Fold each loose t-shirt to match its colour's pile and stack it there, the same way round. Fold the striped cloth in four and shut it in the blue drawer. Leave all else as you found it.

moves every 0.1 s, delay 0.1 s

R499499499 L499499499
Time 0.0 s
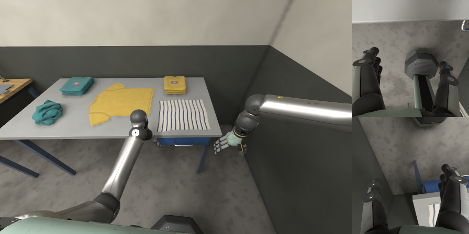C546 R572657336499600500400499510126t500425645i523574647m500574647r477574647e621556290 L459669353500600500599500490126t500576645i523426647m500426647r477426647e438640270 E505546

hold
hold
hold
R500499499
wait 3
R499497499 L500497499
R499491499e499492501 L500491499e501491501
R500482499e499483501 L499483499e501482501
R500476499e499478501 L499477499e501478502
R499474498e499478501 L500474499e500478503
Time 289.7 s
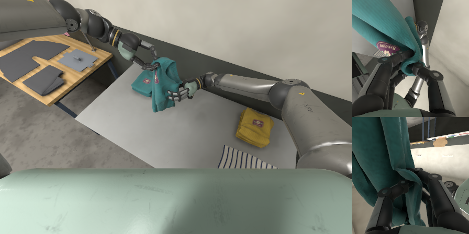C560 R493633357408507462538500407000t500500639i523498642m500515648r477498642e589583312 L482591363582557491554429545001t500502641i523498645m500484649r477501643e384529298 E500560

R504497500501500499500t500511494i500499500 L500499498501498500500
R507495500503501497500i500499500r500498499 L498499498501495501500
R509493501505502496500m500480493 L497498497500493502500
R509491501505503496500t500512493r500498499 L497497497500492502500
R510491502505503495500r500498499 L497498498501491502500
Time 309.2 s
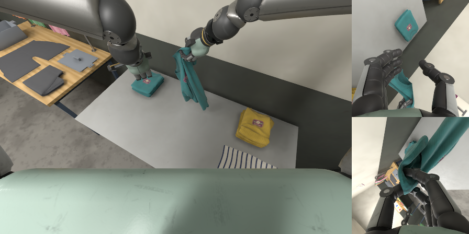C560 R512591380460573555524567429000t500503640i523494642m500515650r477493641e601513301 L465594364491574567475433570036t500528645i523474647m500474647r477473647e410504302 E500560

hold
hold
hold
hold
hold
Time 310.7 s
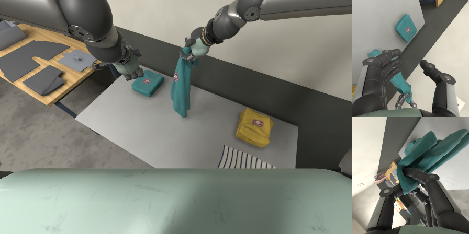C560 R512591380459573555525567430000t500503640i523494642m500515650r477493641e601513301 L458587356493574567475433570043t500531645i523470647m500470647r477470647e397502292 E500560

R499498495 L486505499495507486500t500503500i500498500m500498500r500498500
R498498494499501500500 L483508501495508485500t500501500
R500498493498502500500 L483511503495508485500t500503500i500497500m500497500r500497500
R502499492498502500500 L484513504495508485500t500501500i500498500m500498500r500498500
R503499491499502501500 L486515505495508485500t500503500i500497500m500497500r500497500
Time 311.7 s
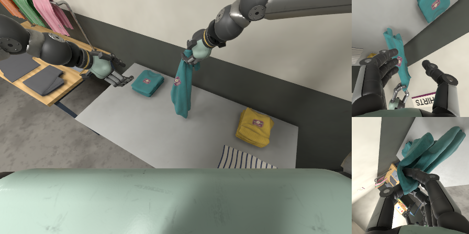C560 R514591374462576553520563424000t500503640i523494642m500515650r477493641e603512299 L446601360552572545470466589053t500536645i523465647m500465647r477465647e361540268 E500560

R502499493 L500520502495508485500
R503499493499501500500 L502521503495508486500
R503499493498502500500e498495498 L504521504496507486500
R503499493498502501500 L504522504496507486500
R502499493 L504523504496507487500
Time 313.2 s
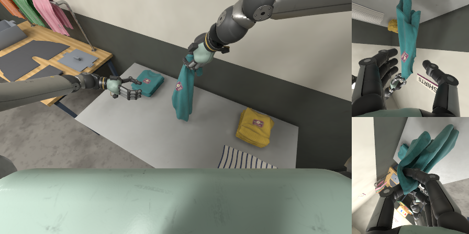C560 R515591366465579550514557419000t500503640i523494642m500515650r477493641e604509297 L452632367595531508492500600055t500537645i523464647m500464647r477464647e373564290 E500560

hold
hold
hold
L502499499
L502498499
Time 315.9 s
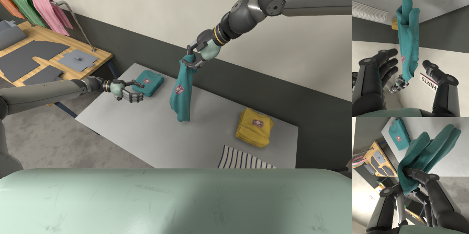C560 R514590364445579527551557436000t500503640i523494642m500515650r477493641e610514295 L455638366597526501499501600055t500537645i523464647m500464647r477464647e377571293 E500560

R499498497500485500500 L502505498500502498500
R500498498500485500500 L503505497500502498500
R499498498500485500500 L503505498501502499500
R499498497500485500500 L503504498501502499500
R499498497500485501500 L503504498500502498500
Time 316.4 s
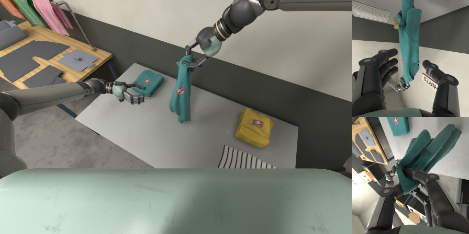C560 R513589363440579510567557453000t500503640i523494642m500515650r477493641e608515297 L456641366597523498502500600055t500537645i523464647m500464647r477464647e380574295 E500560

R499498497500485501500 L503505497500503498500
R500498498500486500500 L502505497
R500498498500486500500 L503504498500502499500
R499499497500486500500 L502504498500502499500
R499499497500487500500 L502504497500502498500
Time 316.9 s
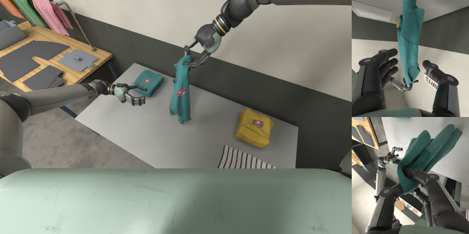C560 R512589362439579493577558473000t500503640i523494642m500515650r477493641e602514301 L457644365598521493507500600055t500537645i523464647m500464647r477464647e383578297 E500560

R499498498500488500500 L502504498
R499498498500488500500 L503504498500502499500
R499498498500489500500 L502503498500502499500
R500499497500489500500 L502503497500501499500
R500499497500490500500 L502502497500501499500i500501500m500501500r500501500
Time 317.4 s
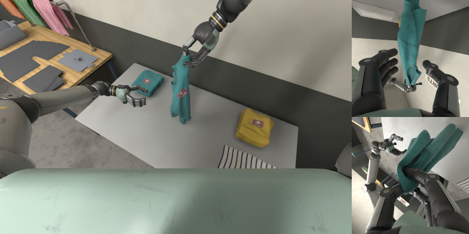C560 R511588361442579480581557491000t500503640i523494642m500515650r477493641e594512304 L457646364598518490510500600055t500537645i523464647m500464647r477464647e386582298 E500560

R499498498500492500500 L503502498
R500498498500493500500 L502501498500501499500
L501500499
R501499498500498500500
R501499498
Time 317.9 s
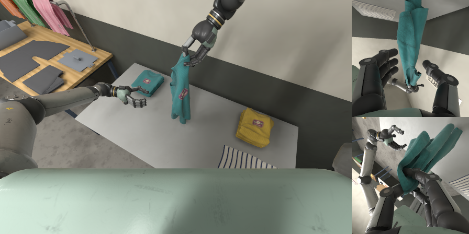C560 R511588361445579474582557499000t500503640i523494642m500515650r477493641e590512306 L458648364598516489511500599054t500537645i523465647m500465647r477465647e388584298 E500560

hold
L501499498
hold
hold
hold
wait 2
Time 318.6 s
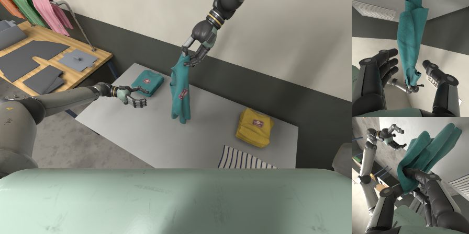C560 R511588361445579474582557499000t500503640i523494642m500515650r477493641e590512306 L458648364598516489511500599054t500537645i523465647m500465647r477465647e388584298 E500560

hold
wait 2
R501499497502497500500 L502499497501501500500
R501499495503494499500 L504499495501502500500
R501500493503492498500 L505498494500502500500
R500500493503491498500 L505498494500503500500
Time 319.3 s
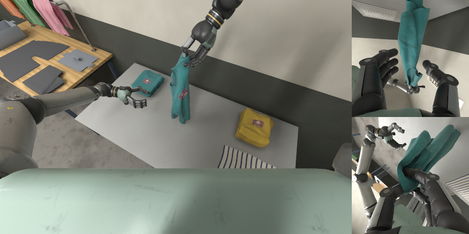C560 R511588360448581472583556507000t500503640i523494642m500515650r477493641e588510306 L459648363598516487513500599054t500537645i523465647m500465647r477465647e388583299 E500560

R500499492504490498500 L506499494500503500500t500499500
R501499492504490497500 L507500494500503499500
R501499492504489497500e485497502 L507499493500503499500
R500500491504488497500e486499503 L507499492500503500500
R500500490504487497500e485497502 L507499492500504500500t500499500i500501500m500501500r500501500
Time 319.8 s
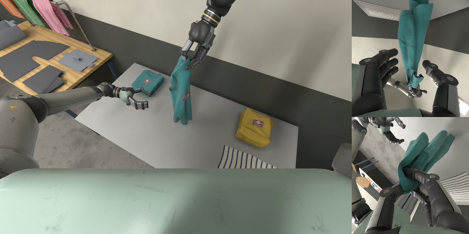C560 R511589356458585469582551528000t500503640i523494642m500515650r477493641e582506306 L462647360597516481519500598054t500536645i523465647m500465647r477465647e389583300 E500560

R500499490505486497500e484494501 L507499492500504499500
R501500490505486497500 L507500492500504499500
R501500490505486497500 L508499491500504499500t500499500i500501500m500501500r500501500
R501500490505486497500 L509499491500504499500
R500500490505486497500 L508499491500504500500
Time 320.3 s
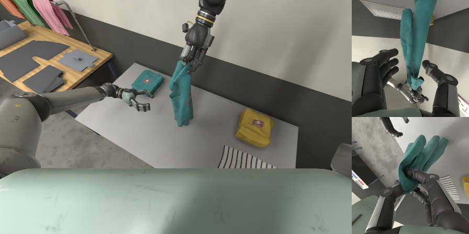C560 R511589351471590467573543553000t500503640i523494642m500515650r477493641e574500304 L466648356596514474526500596052t500536645i523466647m500466647r477466647e391584301 E500560

R500500490506486497500 L508499492500504500500
R501500489506486497500 L508499492500504499500
R501500489505486497500 L508499491500504499500t500499500i500501500m500501500r500501500
R501499490504486497500 L508499492500504500500
R501499491505487497500 L508499493500503500500
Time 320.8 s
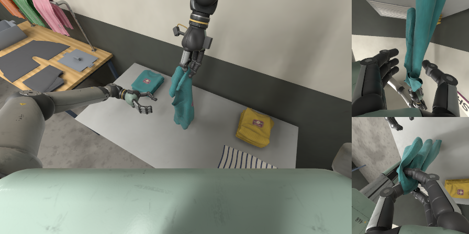C560 R511590347485594471558533575000t500503640i523494642m500515650r477493641e565494299 L469648352593513467534500594051t500535645i523467647m500467647r477467647e394584303 E500560

R501500491505488497500 L507500493500503499500
R501500491504489498500 L507500492500503499500t500499500i500501500m500501500r500501500
R501500491504489498500 L507499493500503500500
R501499492504490498500 L506498494500503500500
R501500492503491498500 L506499494500503500500
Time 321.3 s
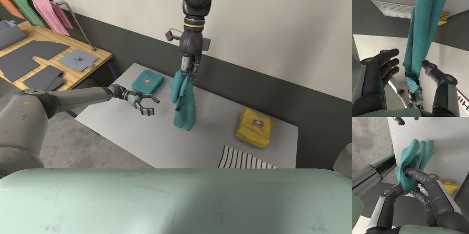C560 R511590343495597476542524588000t500503640i523494642m500515650r477493641e559489295 L472648349592511462539499592049t500535645i523467647m500467647r477467647e396584305 E500560

R501500493503492498500 L505499494500503500500t500499500
R501500494503493498500 L505499495
L504499497500501500500
R502499498500498500500 L502499498
hold
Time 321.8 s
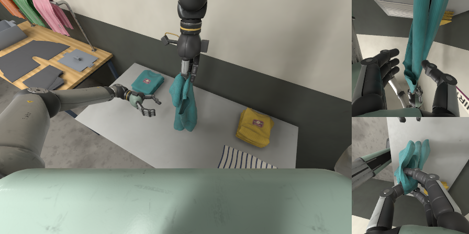C560 R511591341500598479533519592000t500503640i523494642m500515650r477493641e556486292 L474648347590511459542499591049t500534645i523467647m500467647r477467647e397584306 E500560

hold
R501499498
L501499498
hold
hold
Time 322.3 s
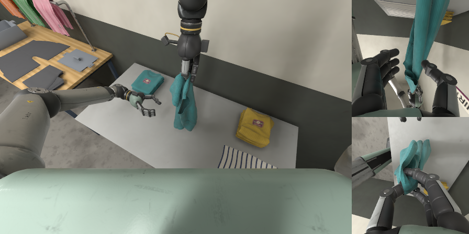C560 R511591341500598479533520592000t500503640i523494642m500515650r477493641e556486292 L474648347590511459542499591049t500534645i523467647m500467647r477467647e397584305 E500560

hold
hold
hold
hold
hold
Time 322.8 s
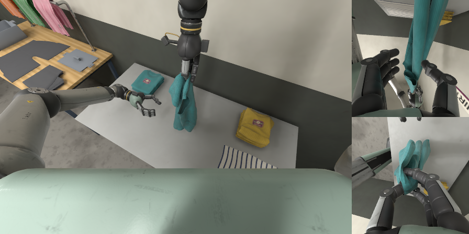C560 R511591341500598479533520592000t500503640i523494642m500515650r477493641e556486292 L474648347590511459542499591049t500534645i523467647m500467647r477467647e397584305 E500560

hold
hold
hold
hold
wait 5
L503499493500498499500i500501500m500501500r500501500
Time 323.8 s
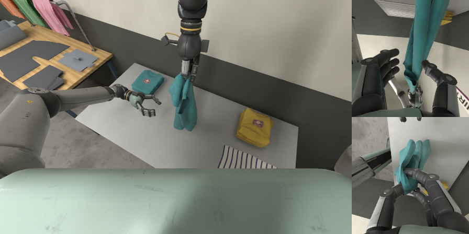C560 R511591341500598479533520592000t500503640i523494642m500515650r477493641e556486292 L474648347590511459542499591049t500534645i523467647m500467647r477467647e397584305 E500560

L505499487499496499500t500499500
L506499484499496499500t500496500i500502500m500502500r500502500
L508498483500495499500t500499500
L510499482500494499500t500497500i500502500r500502500
L512499482499494498500t500499500m500502500
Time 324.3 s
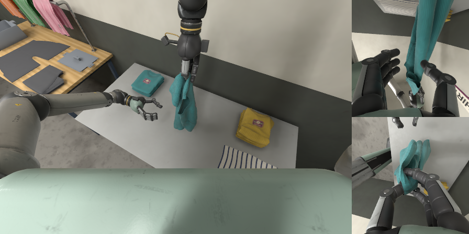C560 R511591341500598479533520592000t500503640i523494642m500515650r477493641e556486292 L478648340594509467533500594045t500532645i523469647m500469647r477469647e389582300 E500560

L514499482499494498500m500501500
L515499482499493498500t500499500i500501500m500502500r500501500
L516499483500493499500m500501500
L518499485500495499500i500501500m500501500r500501500
L520499486500497499500r500501500
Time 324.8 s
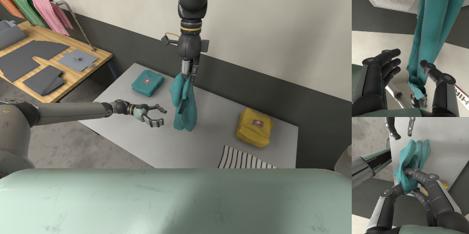C560 R511591341500598479533520592000t500503640i523494642m500515650r477493641e556487292 L486648331597505478522500597042t500531645i523471647m500471647r477471647e384584295 E500560

L523499488
L522499491t500499500i500501500m500501500r500501500
L519499494
L517499498
L515499501
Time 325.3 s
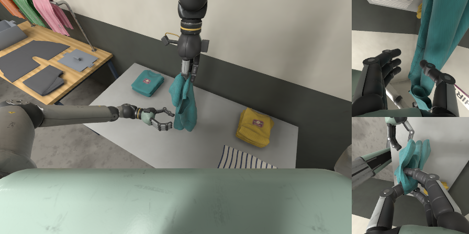C560 R511591341500598479533520592000t500503640i523494642m500515650r477493641e556487292 L496648327598505479521500598041t500530645i523471647m500472647r477472647e387586296 E500560

L513500504
L512500506
L508499504
hold
hold
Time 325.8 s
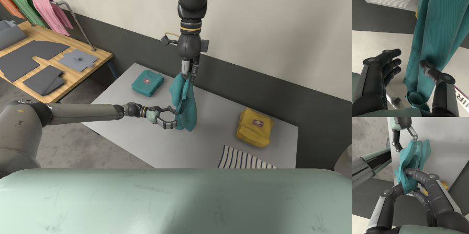C560 R511591341500598479533520592000t500503640i523494642m500515650r477493641e556487292 L501648330598505479522500598040t500530645i523472647m500472647r477472647e390587298 E500560

hold
hold
hold
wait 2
L505499500e505499505
L508499501t500501500i500499500m500499500r500499500
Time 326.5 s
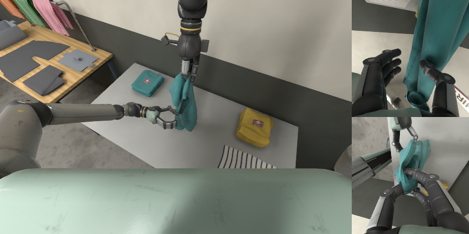C560 R511591341500598479533520592000t500503640i523494642m500515650r477493641e556487292 L501648330598505479521500598040t500530645i523472647m500472647r477472647e390587299 E500560

L511499500
L512499499500500501500
L514499497
L514499496t500501500m500499500r500499500
L514499495
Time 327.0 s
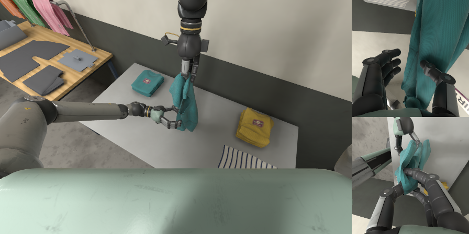C560 R511590341500598479533520592000t500503640i523494642m500515650r477493641e556486292 L507648329597505478522500598042t500531645i523471647m500471647r477471647e394588301 E500560

L512499495
L511500494
L509500494
L506499496
L502499498
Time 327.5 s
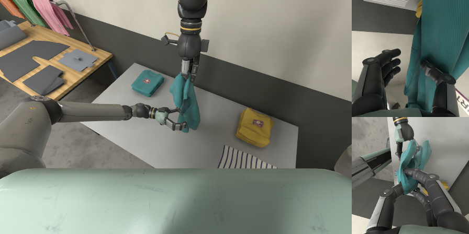C560 R511590341500598479533520592000t500503640i523494642m500515650r477493641e556486292 L512648327597505478522500598043t500531645i523471647m500470647r477470647e395589302 E500560

hold
hold
hold
hold
hold
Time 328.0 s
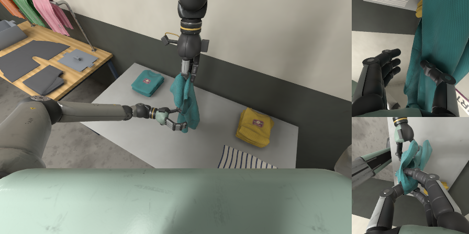C560 R511590341500598479533520592000t500503640i523494642m500515650r477493641e556486292 L512648327598505478522500598043t500531645i523471647m500470647r477470647e395589302 E500560

hold
hold
hold
hold
hold
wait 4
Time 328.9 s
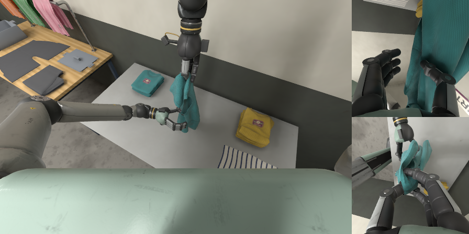C560 R511590341500598479533520592000t500503640i523494642m500515650r477493641e556486292 L512648327598505478522500598043t500531645i523471647m500470647r477470647e395589302 E500560

hold
hold
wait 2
L493499498500499500500
L485499498500498500500
L480498497500498500500
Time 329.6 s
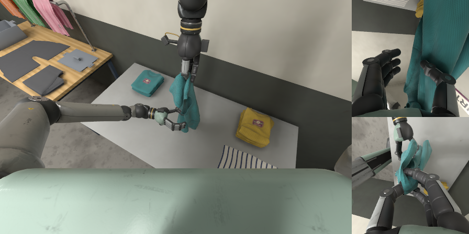C560 R511590341500598479533520592000t500503640i523494642m500515650r477493641e556486292 L509648327598505480520500598043t500531645i523471647m500470647r477470647e393588300 E500560

L479497497500497500500t500499500m500501500r500501500
L480496497500497500500
L482495496500496500500
L486493495501494499500
L488491494500492499500i500501500
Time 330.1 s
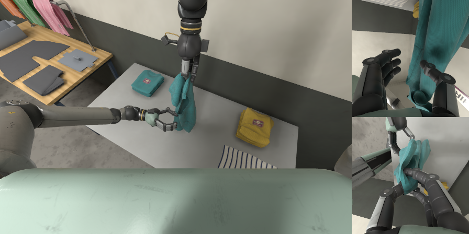C560 R511590341500598479533520592000t500503640i523494642m500515650r477493641e556486292 L498646326599505488512500599042t500531645i523471647m500471647r477471647e384585294 E500560

L490489494500492499500
L491488495500492499500
L494487496500492500500
L496486496500493500500t500499500m500501500r500501500
L498487497500494499500e492494493
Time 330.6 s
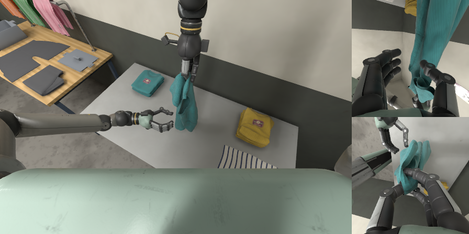C560 R511590341500598479533520592000t500503640i523494642m500515650r477493641e556487292 L494639325600504503497500600041t500530645i523472647m500471647r477471647e375582286 E500560

L499490497500495499500
L500494498500497500500
hold
hold
hold
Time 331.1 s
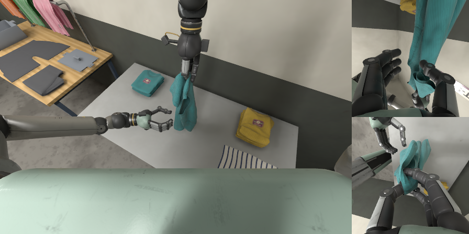C560 R511590341500598479533520592000t500503640i523494642m500515650r477493641e556486292 L493637324600504508492500600040t500530645i523472647m500472647r477472647e373580284 E500560

hold
hold
hold
hold
hold
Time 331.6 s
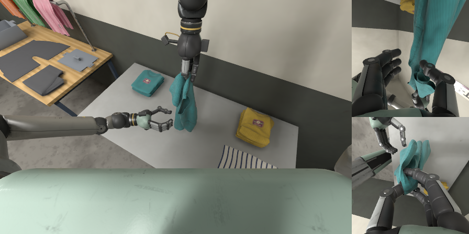C560 R511590341500598479533520592000t500503640i523494642m500515650r477493641e556486292 L493637324600504508492500600040t500530645i523472647m500472647r477472647e373580284 E500560

hold
hold
hold
hold
hold
hold
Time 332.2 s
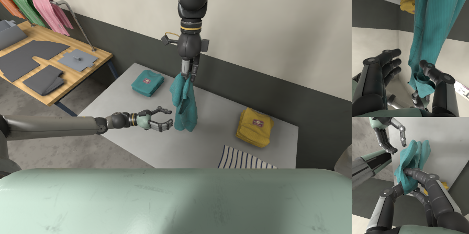C560 R511590341500598479533520592000t500503640i523494642m500515650r477493641e556486292 L493637324600504508492500600040t500530645i523472647m500472647r477472647e373580284 E500560

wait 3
L502499498
L504498496t500503500i500498500m500497500r500497500
L507498494t500501500i500499500m500499500r500499500
L508499493t500505500i500496500m500495500r500496500
L509499493t500501500i500499500m500499500r500499500
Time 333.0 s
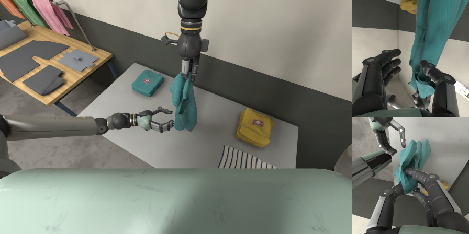C560 R511590341500598479533520592000t500503640i523494642m500515650r477493641e556486292 L495636323600504508492500600043t500531645i523471647m500471647r477470647e374581284 E500560

L510498493t500504500i500496500m500496500r500496500
L511498492t500501500i500499500m500499500r500499500
L511498492t500505500i500496500m500496500r500496500
L512498493t500507500i500493500m500493500r500493500
L514499495t500509500i500491500m500491500r500491500
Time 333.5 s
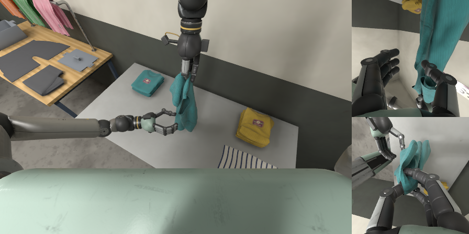C560 R511590341500598479533520592000t500503640i523494642m500515650r477493641e556486292 L500636319600504508492500600051t500535645i523467647m500466647r477466647e375582285 E500560

L516500497t500507500
L517500499
L518500501
L517500502
L515501502t500501500
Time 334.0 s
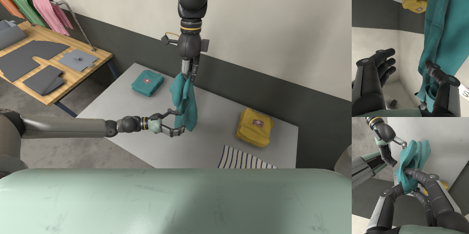C560 R511590341500598479533520592000t500503640i523494642m500515650r477493641e556486292 L508636319600504507493500600066t500543645i523459647m500459647r477459647e380586289 E500560

L513503501
L511507501
L508510500e511507507
L506512500
L505513500
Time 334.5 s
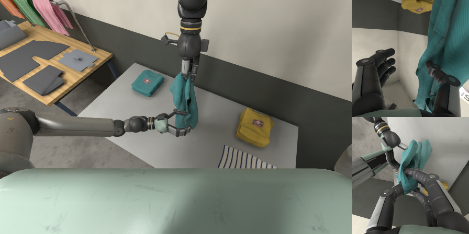C560 R511590341500598479533520592000t500503640i523494642m500515650r477493641e556486292 L514640320600503507492500600067t500543645i523459647m500459647r477459647e385590293 E500560

L503512500
L502510500
L502509500
L501508499
L501507499
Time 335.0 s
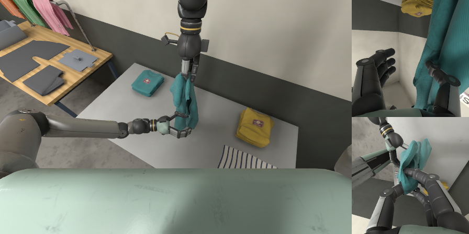C560 R511590341500598479533520592000t500503640i523494642m500515650r477493641e556486292 L515646321600503508492500600067t500543645i523459647m500459647r477459647e387593293 E500560

L501505499
hold
hold
hold
L501499499
